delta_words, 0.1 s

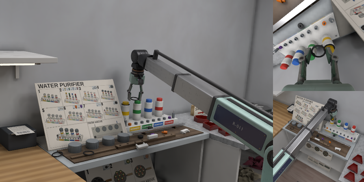R 9 327 1667, -6 98 16, -97 -2 -25, 46. Base. Camera 495, 1 17 99, 100 -6 0

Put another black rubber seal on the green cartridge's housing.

R right 18 down 7 away 54 tipaway 2 ccw 5 close 1 B500500500
